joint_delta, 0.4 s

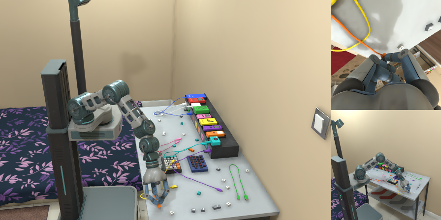R joints 112 -76 52 90 18 13 30, 372 -548 42, 15 -48 -87, 25 -83 50, 0, tips 0 21 128, 9 0 153, 0 -19 96, -9 0 153. Torso joints 585. Base. Camera 322 -1707 1115, 6 89 -46, 100 -6 2

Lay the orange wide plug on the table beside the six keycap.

R493509526495498481507500t500506493i483500488m500495502r517500488 B500500500
